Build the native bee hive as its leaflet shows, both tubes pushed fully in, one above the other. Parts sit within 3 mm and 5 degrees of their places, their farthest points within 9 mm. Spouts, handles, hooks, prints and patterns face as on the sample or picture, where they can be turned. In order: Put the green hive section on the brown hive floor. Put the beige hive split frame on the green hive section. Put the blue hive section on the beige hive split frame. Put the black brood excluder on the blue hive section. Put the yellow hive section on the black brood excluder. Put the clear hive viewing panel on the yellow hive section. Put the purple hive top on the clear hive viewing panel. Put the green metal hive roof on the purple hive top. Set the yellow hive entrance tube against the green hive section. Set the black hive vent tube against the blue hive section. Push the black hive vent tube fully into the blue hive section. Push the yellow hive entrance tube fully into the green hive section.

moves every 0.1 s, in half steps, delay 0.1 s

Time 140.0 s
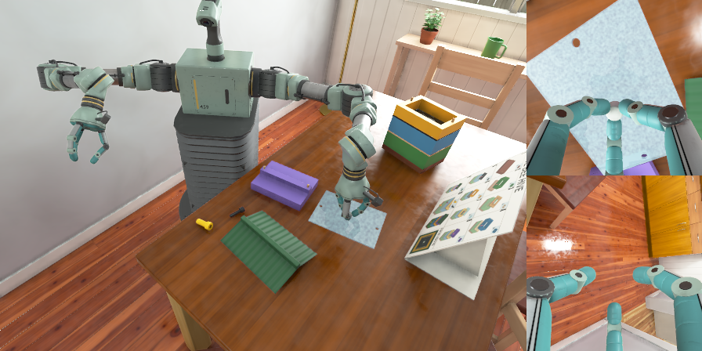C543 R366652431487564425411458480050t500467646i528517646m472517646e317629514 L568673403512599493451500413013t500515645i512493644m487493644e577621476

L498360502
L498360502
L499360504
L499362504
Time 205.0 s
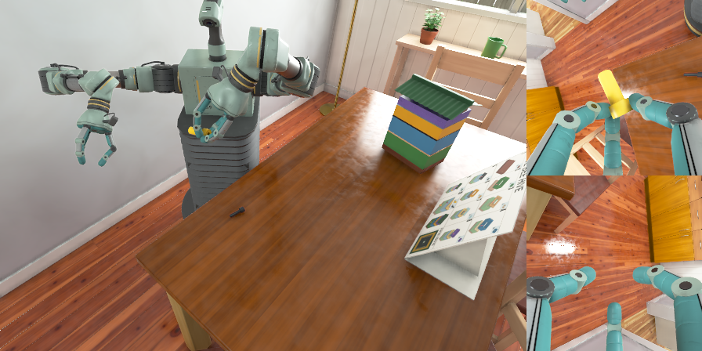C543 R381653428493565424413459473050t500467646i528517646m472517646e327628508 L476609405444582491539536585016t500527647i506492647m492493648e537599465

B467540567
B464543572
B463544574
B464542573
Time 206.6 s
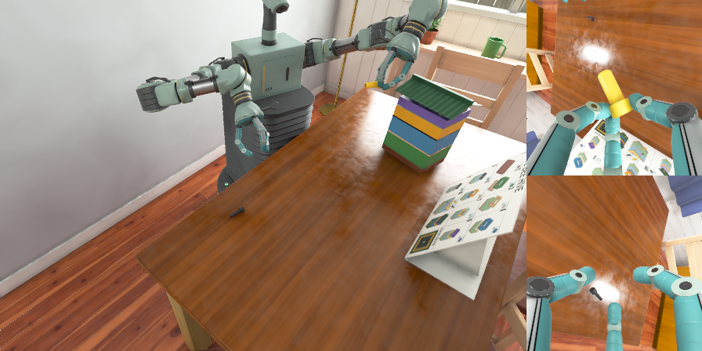C543 R513652449536564433443458429050t500467646i528517646m472517646e423628484 L605608483458582461485536592016t500527647i506492647m492493648e621599565

B486555574
B487552570
B489547563
B492539552
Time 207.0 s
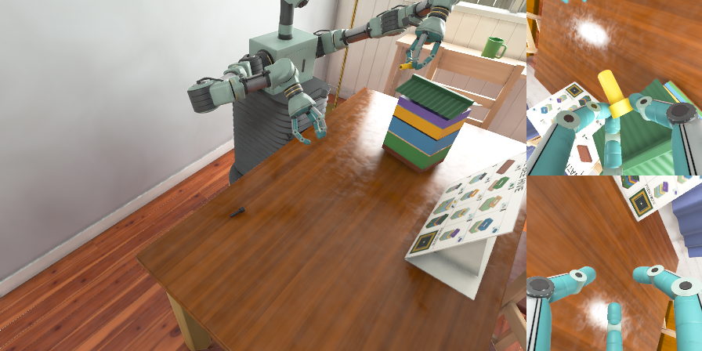C543 R561652472550564442460458419050t500467646i528517646m472517646e461629486 L643608526468582452465536586016t500527647i506492647m492493648e639599604

B494529539
B497517523
hold
hold
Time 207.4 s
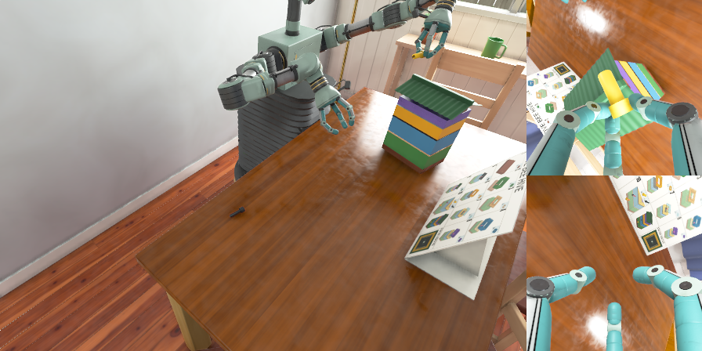C543 R573652480553564445464458416050t500467646i528517646m472517646e476629488 L652608538471582451460536584016t500527647i506492647m492493648e645599620

hold
hold
hold
hold
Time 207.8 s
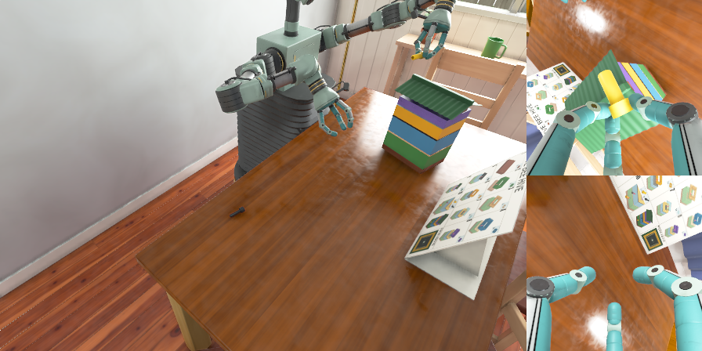C543 R572652478553564445464459416050t500467646i528517646m472517646e476629488 L651608536471582451460536584016t500527647i506492647m492493648e644599619

hold
hold
L511510517498500498500
L528522534495498497500
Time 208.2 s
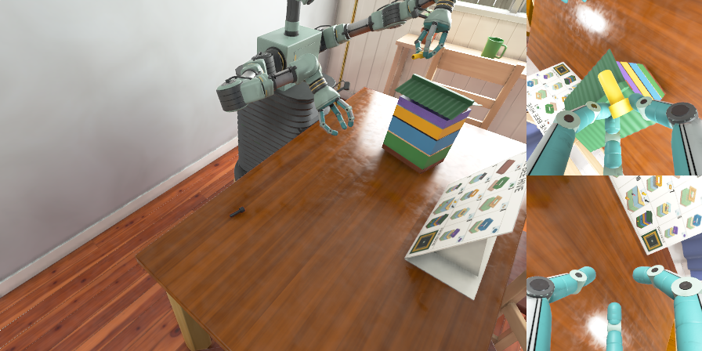C543 R572652479553564445464459416050t500467646i528517646m472517646e476629488 L651609537471582451461536584016t500527647i506492647m492493648e645599620

R501496504 L552540560489498496500
L569554576485498496500
L579566587483498495500
L583574588483498495500
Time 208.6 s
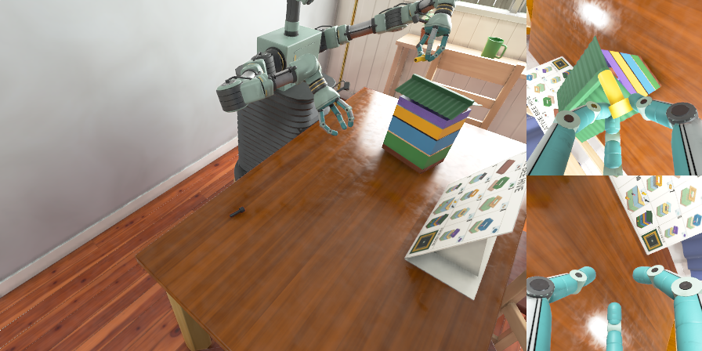C543 R572652479553564445464458416050t500467646i528517646m472517646e476629488 L661616546474579445460543581016t500527647i506492647m492493648e655608633

L584582580483498493500
L584592568483498493500
L580604546482496491500
L577614524483496493500
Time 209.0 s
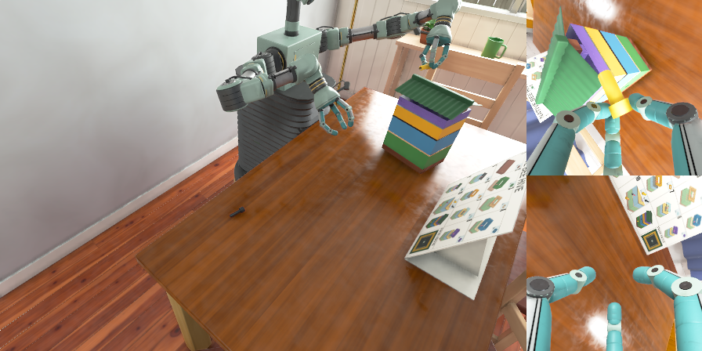C543 R572652479553564445464458416050t500467646i528517646m472517646e476629488 L675630557478575437461552576016t500527647i506492647m492493648e662623649

L566622497483496493500
L557624475481496493500
L545622450480496491500
L534618436480496491500
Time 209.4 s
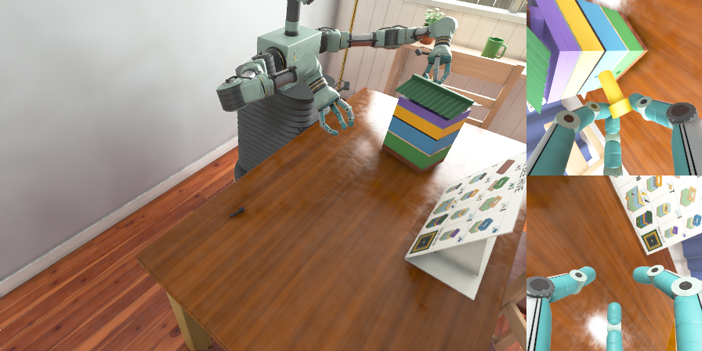C543 R572652479553564445464458416050t500467646i528517646m472517646e476629488 L685650555482569430462561570016t500527647i506492647m492493648e664638652

L528616425480496491500
L524616421480496491500
L524616419480496491500
L521614418482496491500
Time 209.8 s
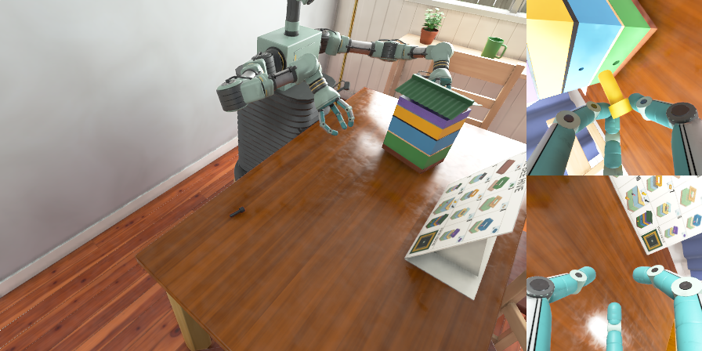C543 R572652479553564445464458416050t500467646i528517646m472517646e476629488 L690669542486562423464570562016t500527647i506492647m492493648e663652646

L517610416483496493500
L507602416483496493500
L490580425487498494500
L478556439489498496500
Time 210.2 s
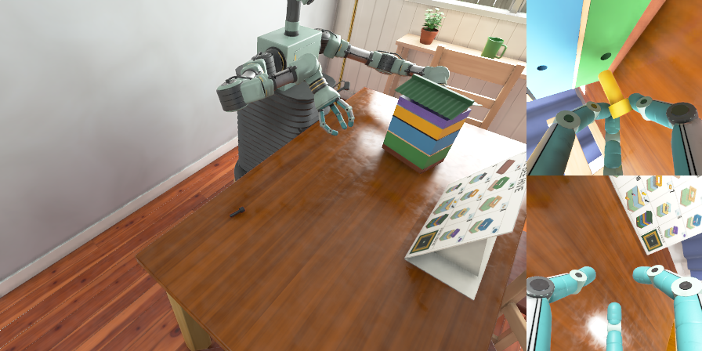C543 R572652479553564445464458416050t500467646i528517646m472517646e476629488 L691687527490555417466577554016t500527647i506492647m492493648e659663635

L478528463
hold
hold
hold
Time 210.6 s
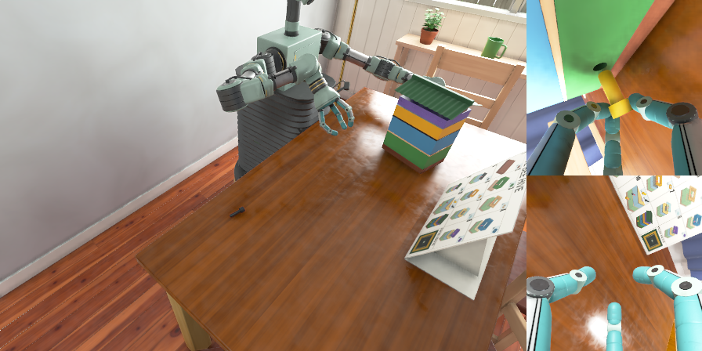C543 R572652479553564445464458416050t500467646i528517646m472517646e476629488 L689689523491553416466578553016t500527647i506492647m492493648e657666632

hold
L493496497
L489496494500500498500
L485496492
L485496494
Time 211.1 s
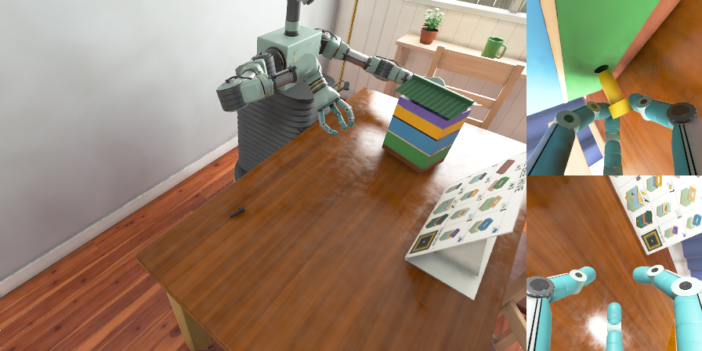C543 R572652479553564445464459416050t500467646i528517646m472517646e476629488 L688689522491553416467578553016t500527647i506492647m492493648e657666632

L487498494
L487496496
L491496493500502500500
L492496491
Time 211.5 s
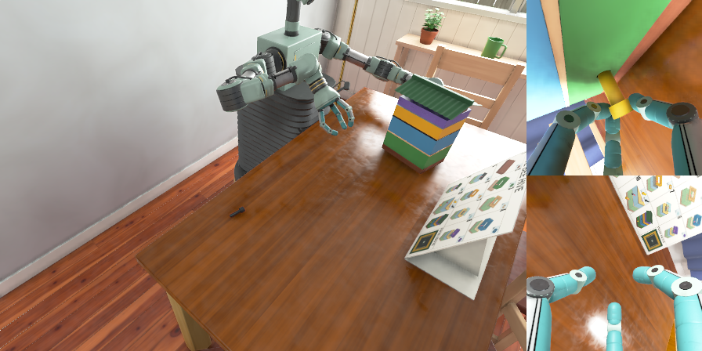C543 R572652479553564445464458416050t500467646i528517646m472517646e476629488 L687689521491553416467578553016t500527647i506492647m492493648e657667632

L491492493
L489490498
L486492504
L487498506
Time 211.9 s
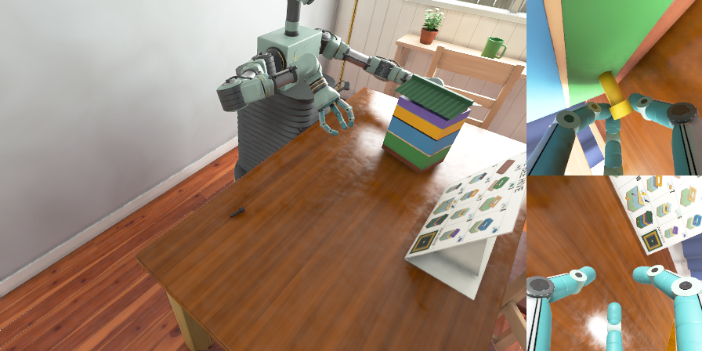C543 R572652479553565445464458416050t500467646i528517646m472517646e476629488 L686689521491553416468578553016t500527647i505492646m491493648e657666632

L488504502
L491506495
L494502491
L496496488
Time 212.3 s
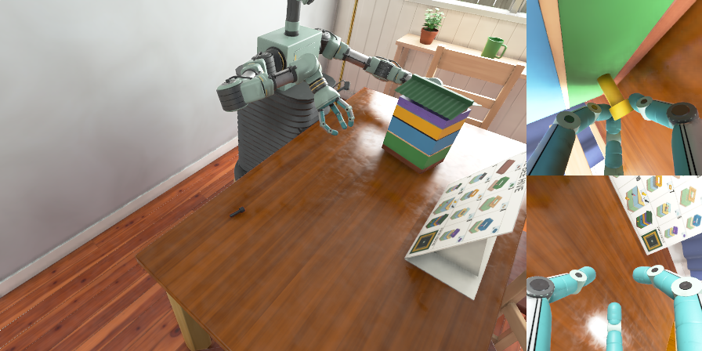C543 R572652479553564445464458416050t500467646i528517646m472517646e476629488 L686690521491553416467578553016t500527647i504492646m490494649e657667632

L493488493
L489486498
L490488502
L490494500
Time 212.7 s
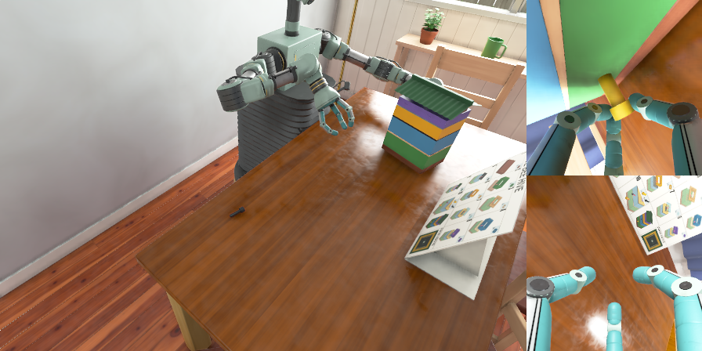C543 R572652479553564445464458416050t500467646i528517646m472517646e476629488 L686689521491554416468578553016t500527647i504492646m490494649e657666631

hold
hold
hold
Lt500498499i502503500m502502498
L492496499t500499500i501501500m501501499
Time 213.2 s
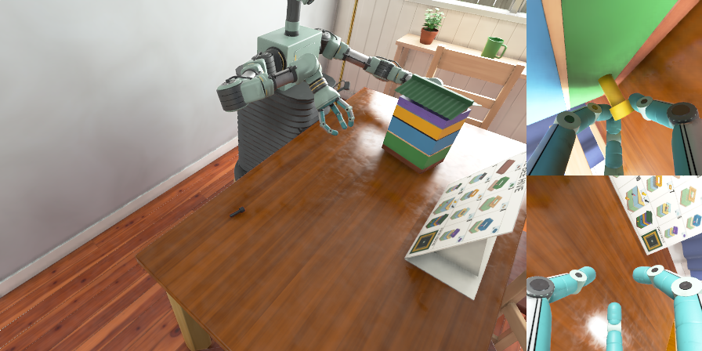C543 R572652479553564445464458416050t500467646i528517646m472517646e476629488 L686689521491553416468578553017t500528647i504492646m490493649e657666632

Lt500501500i501500500m499500500
Lt500501500i502499500m498499500
Lt500502499i504499500m497499500
Lt500503500i505498501m497498500
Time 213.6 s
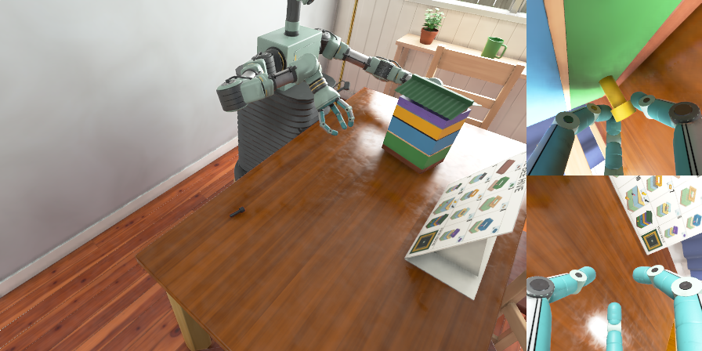C543 R572652479553564445464458416050t500467646i528517646m472517646e476629488 L685689520490553416468578553021t500531648i505490646m488492649e657667631

Lt500510499i520492501m485492499
Lt500510499i521492500m483491498
Lt500505499i518494500
Lt500498500
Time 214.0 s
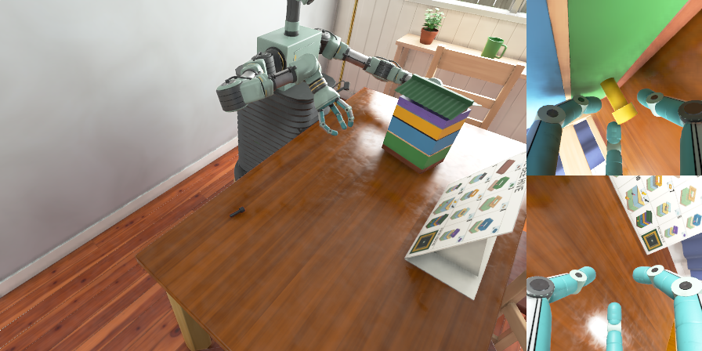C543 R572652479553564445464458416050t500467646i528517646m472517646e476629488 L685689520490553416467578553051t500540647i524484646m474485647e657667631

Lt500495500i504499500m497499500
L499498504t500494500i502500500
hold
L499502506t500498500
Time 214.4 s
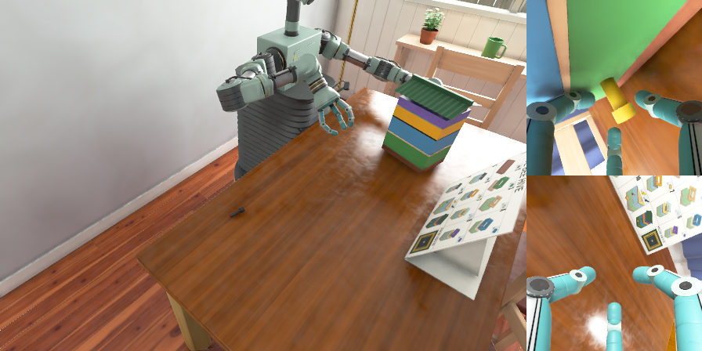C543 R572652479553564445464459416050t500467646i528517646m472517646e476629488 L685689520490553416467578553051t500534647i529483646m471483647e657667632

L499502508
L502496514
L507488521500500498500
L513474532501504492500
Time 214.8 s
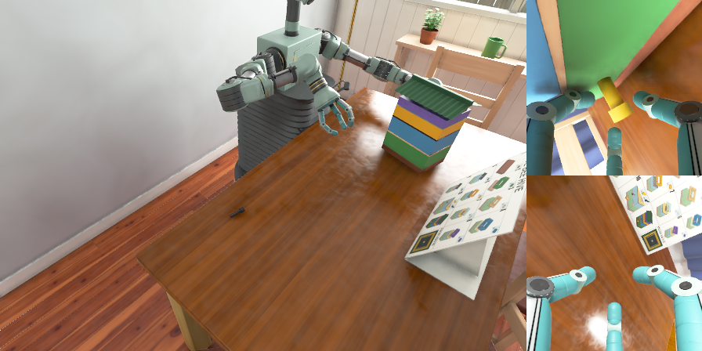C543 R572652479553564445464459416050t500467646i528517646m472517646e476629488 L685689522490553416467578553051t500533647i529483646m471483647e657667633

L517462540499510484500
L513448542500516474500
L506438539501522465500
L503430534500526460500
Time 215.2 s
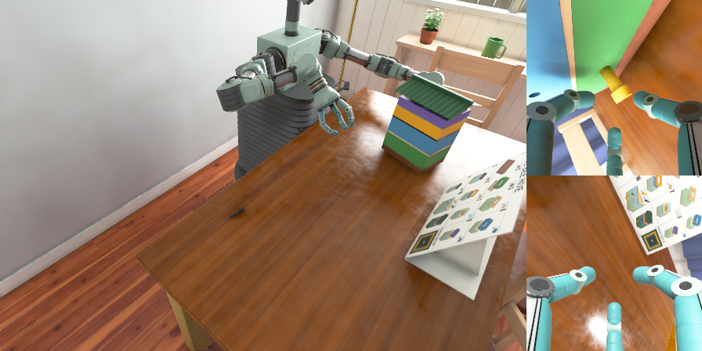C543 R572652479553564445464458416050t500467646i528517646m472517646e476629488 L687682528491555417484582555051t500533647i529483646m471483647e660663638

L501426530501528457500
L499426529501530457500
L499424529501530457500
L499424529501530455500
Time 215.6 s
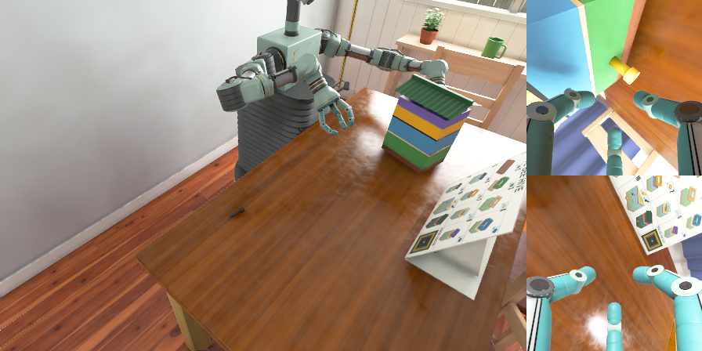C543 R572652479553564445464458416050t500467646i528517646m472517646e476629488 L688672532491557418509582556051t500533647i529483646m471484647e662655641

L499424529501530455500
L499426529501530457500
L499424529501530457500
L496424527499530458500
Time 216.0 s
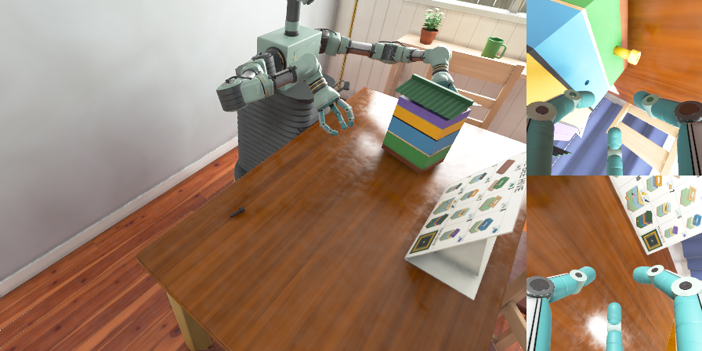C543 R572652479553564445464458416050t500467646i528517646m472517646e476629488 L688660536492559420537576553051t500533647i529483646m471484647e663647644

L496422523499532458500
L493422521502532459500
L493422517502532459500
L490422516502532459500
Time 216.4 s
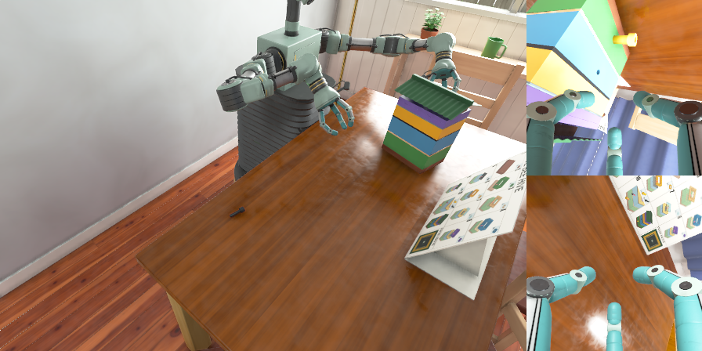C543 R572652479553564445464458416050t500467646i528517646m472517646e476629488 L687648540492562422562564544051t500533647i529483646m471484647e663638645

L488422512502532459500
L485422508502532459500
L483422505502532459500
L482422501502532459500
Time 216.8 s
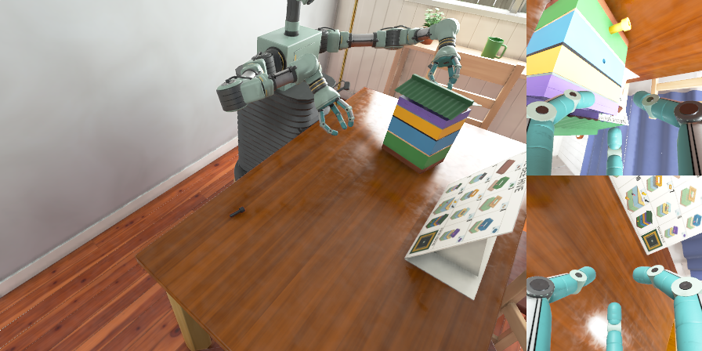C543 R572652479553564445464458416050t500467646i528517646m472517646e476629488 L685636541492564424582548532051t500533647i529483646m471484647e662629644

L479422497502534459500
L479424493502534459500
L476424492502534459500
L474426488502534461500
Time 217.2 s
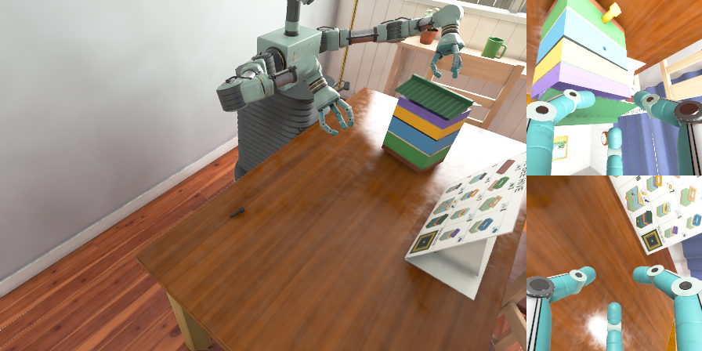C543 R572652479553564445464458416050t500467646i528517646m472517646e476629488 L682625540493566426595528516051t500533647i529483646m471484647e660620640

L473426484502534461500
L471428482502534461500
L471432480502534463500
L472440480501530467500
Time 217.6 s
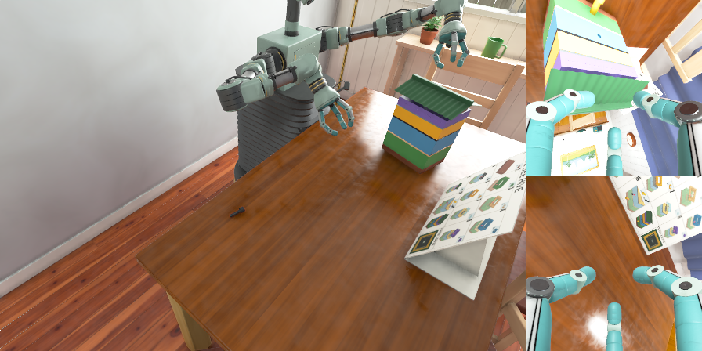C543 R572652479553564445464458416050t500467646i528517646m472517646e476629488 L678614537493569428600507497051t500533647i529483646m471484647e655610634

L475450482500524474500
L482466489
L489480496
L496490501500502498500
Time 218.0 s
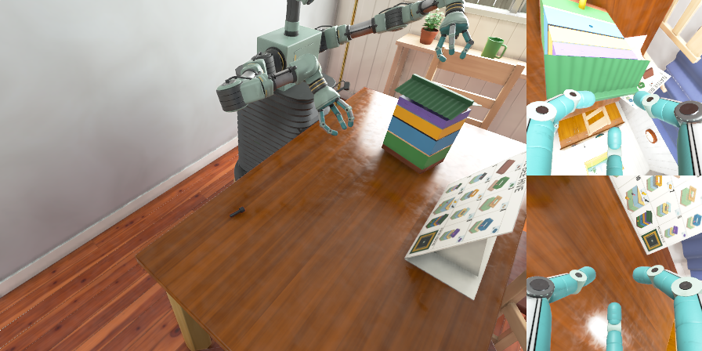C543 R572652479553564445464459416050t500467646i528517646m472517646e476629488 L675607534494570429599495487051t500533647i529483646m471484647e652604629

hold
hold
hold
B500499497
B500495486
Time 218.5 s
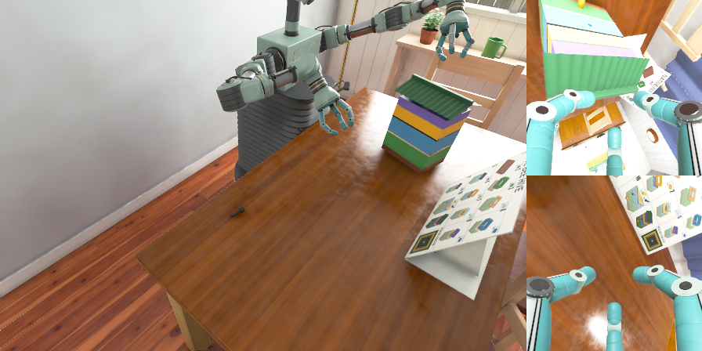C543 R572652479553564445464459416050t500467646i528517646m472517646e476629488 L675607534493570429599495486051t500533647i529483646m471484647e651604629

B500490470
B500485454
B501482442
B501479433
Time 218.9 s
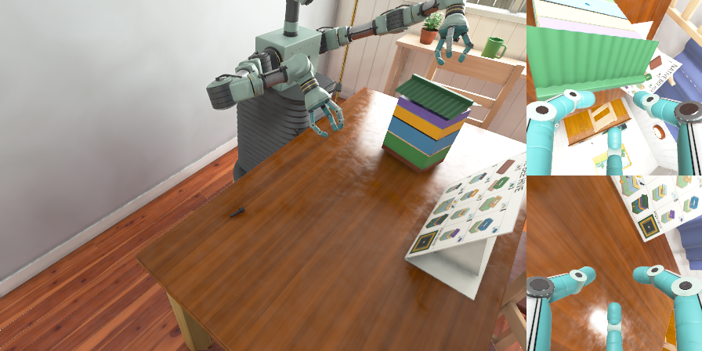C543 R551652471546564439454458421050t500467646i528517646m472517646e457629491 L660607513485570430597495475051t500533647i529483646m471484647e648604610

B500477428
L499498504 B499476426
B500476428
B500479434
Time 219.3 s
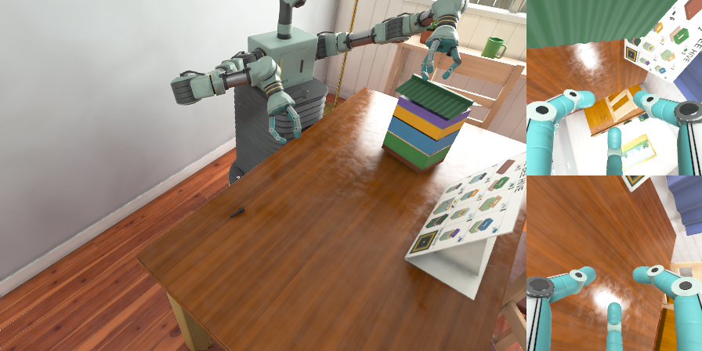C543 R517652463534565432441459431050t500467646i528517646m472517646e424629502 L632607485472570434590495457051t500533647i529483646m471484647e636604579

B500482444
B500486457
B500491472
B500496487
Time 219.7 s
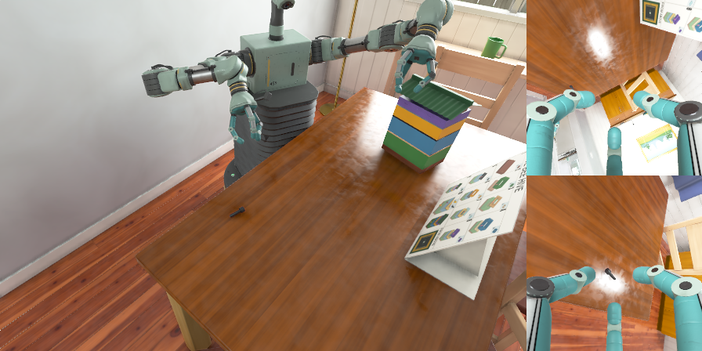C543 R487652461524564427431459441050t500467646i528517646m472517646e405629512 L603607465463570439583495444051t500533647i529483646m471484647e625604561

B502497489
B504495479
B506490463
B508485448
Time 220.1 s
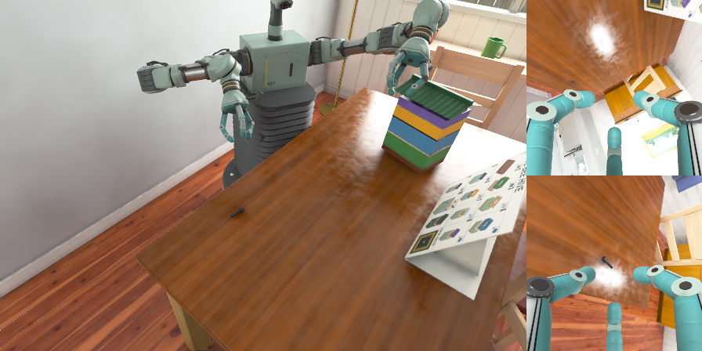C543 R478652462518564426427458445050t500467646i528517646m472517646e398629517 L595607458458569441579496439051t500533647i529483646m471484647e621604552

B509481437
B510480429
B511479426
B511479426
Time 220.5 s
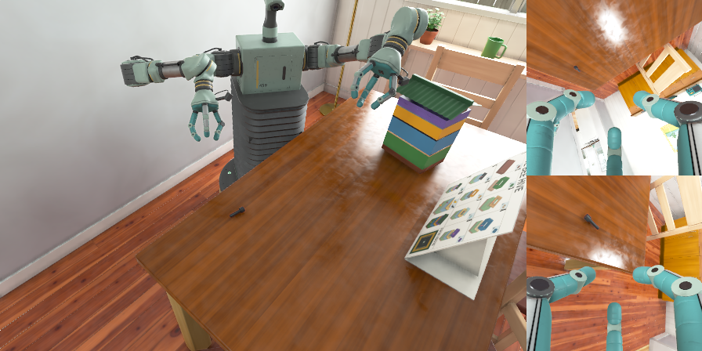C543 R447652463506565424419459458050t500467646i528517646m472517646e376629535 L561607440449570449567495426051t500533647i529483646m471484647e601604525

B510480431
B509483439
B507486450
B505490464
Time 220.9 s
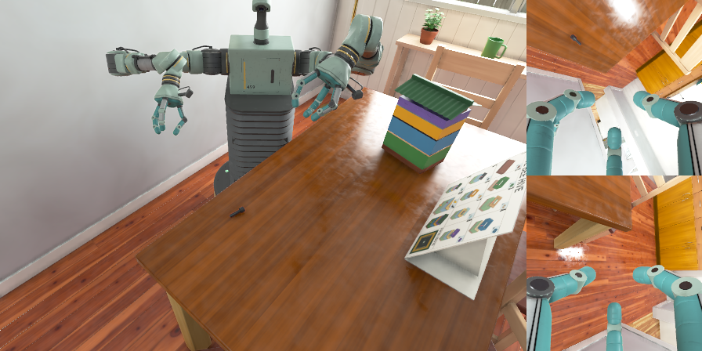C543 R411652473490565424412459476050t500467646i528517646m472517646e360629555 L518607427440570461551495414051t500533647i529483646m471484647e579604505

B503495480
hold
hold
R504496501
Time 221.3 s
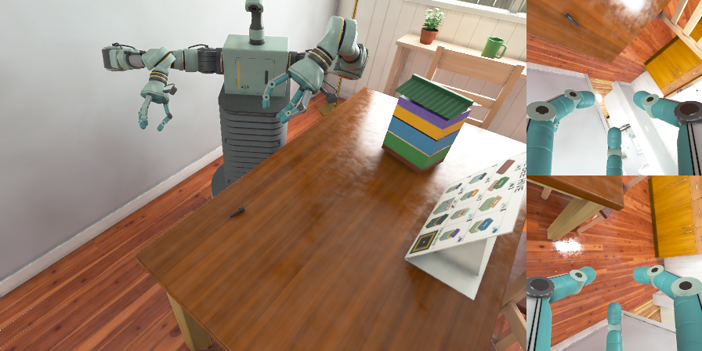C543 R406652476488564425411459479050t500467646i528517646m472517646e357629558 L512607426439570463548495412051t500533647i529483646m471484647e575604501

hold
hold
hold
hold
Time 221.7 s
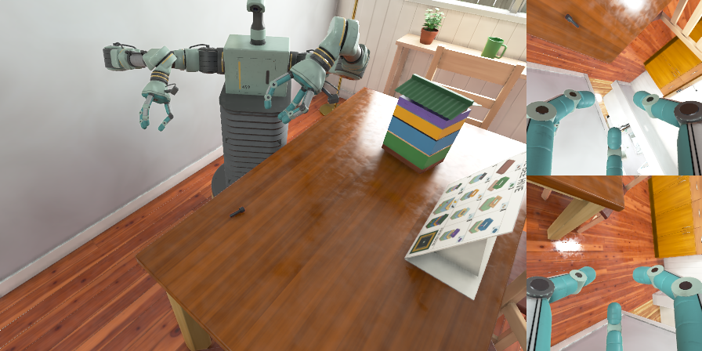C543 R406652476488564425411459479050t500467646i528517646m472517646e357629559 L512607426439570463548495412051t500533647i529483646m471484647e575604501

hold
L501508504495506497500t500496500i497502500m504502500
L496520503489512492500t500492500i494504500m507504500
L494532503481522485500t500494498i493505498m509505497
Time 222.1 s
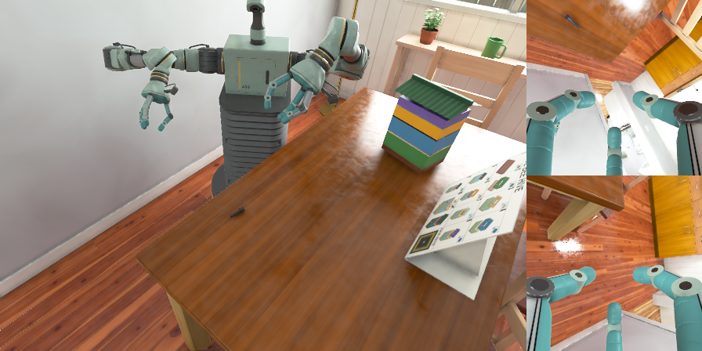C543 R407652476488564425411459479050t500467646i528517646m472517646e357629559 L511609426439570463544492411042t500528647i525485646m475486647e575605501

L492538501477530481500t500497500i498501500m503501500
L492542503474534478500t500496500i497502500m504502500
L492542503472536476500t500497501i498501501
L492544503472538476500t500497500
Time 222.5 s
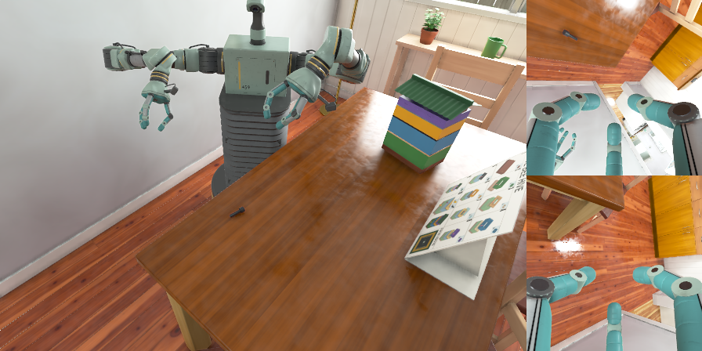C543 R407652476488564425411459479050t500467646i528517646m472517646e357629559 L510616426441572464526474407033t500524646i522487646m479488647e576608500

L490542504472538476500t500495498i493504498m507504497
L490544504472538476500t500487495i484509493m516509492
L490544504472538476500t500498499i497502499m503502499
L492544501472538476500t500504502i504498502m495497503
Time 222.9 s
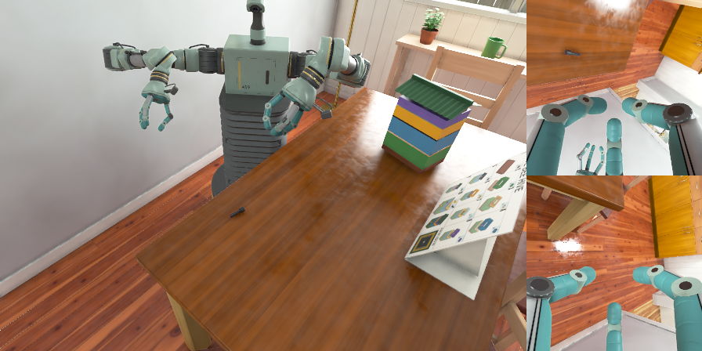C543 R407652476488564425411459479050t500467646i528517646m472517646e357629559 L509622426443574465505460409011t500515643i512493643m490494642e577611499

L492542501472538478500
L490542502472540478500
L490544502474540478500
L490544504474540476500
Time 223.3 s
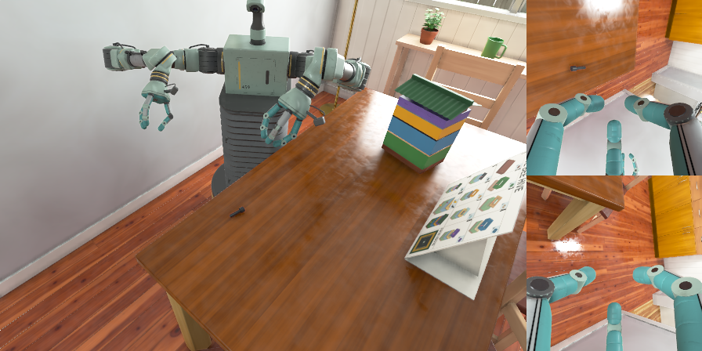C543 R407652476488564425411459479050t500467646i528517646m472517646e357629559 L507630426445576465480448417029t500523646i519489646m481489647e577614498

L490544504474540476500
L492542503474540478500
L492544503474540478500
L492544501474540478500
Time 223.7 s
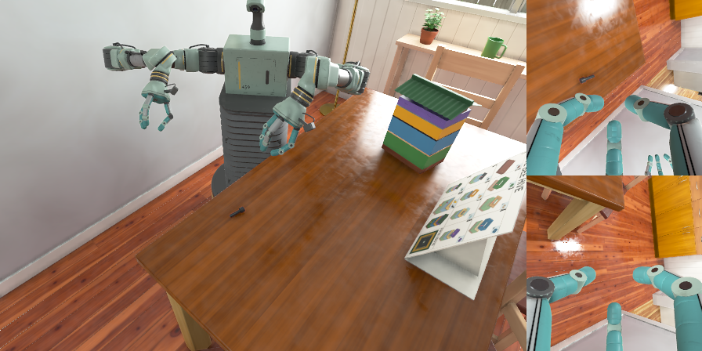C543 R407652476488564425411459479050t500467646i528517646m472517646e357629559 L505637426447578466456441432029t500523646i520489646m481489647e577617497

L490544502474540478500
L490542502476540477500
L490542504476542477500
L490542504476542477500
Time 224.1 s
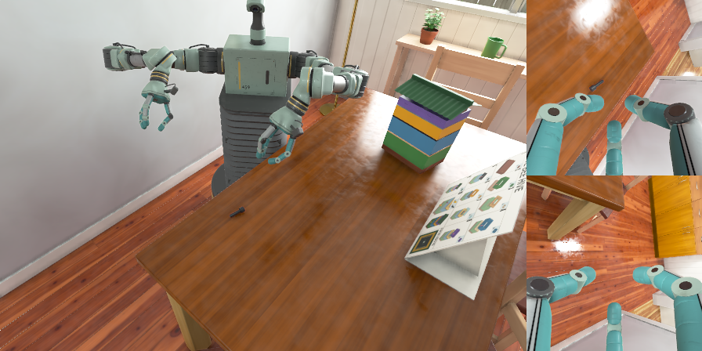C543 R407652476488564425411459479050t500467646i528517646m472517646e357629559 L504644426450580467435440453029t500523646i520489646m481489647e577619496

L490544504476542479500
L490544502476542479500
L492544501478542479500
L492544501478542477500
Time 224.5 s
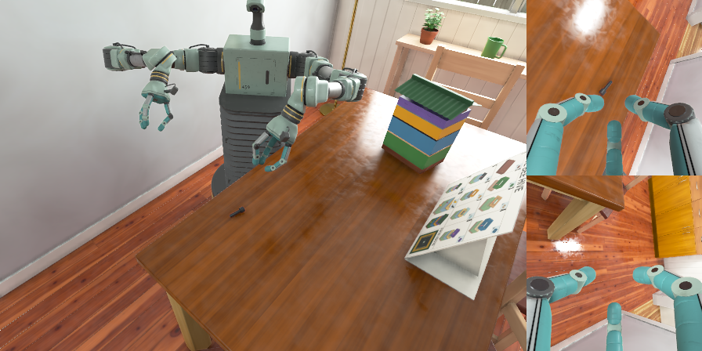C543 R407652476488564425411459479050t500467646i528517646m472517646e357629559 L502652426452582468420444478029t500523646i520489646m481489647e576622495

L492542501478542477500
L490542504478542479500
L492542503478544479500
L492544503478544479500
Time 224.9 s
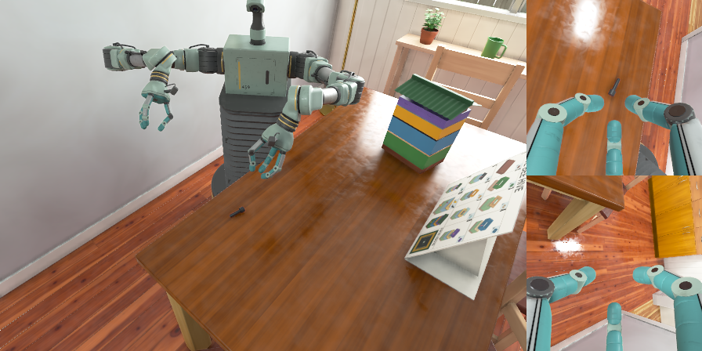C543 R406652476488564425411459479050t500467646i528517646m472517646e357629559 L500659426455584469412453504029t500523646i520489646m481489647e574624495

L492544501478544479500
L490544502478544479500
L490542502478544479500
L490542502481544481500
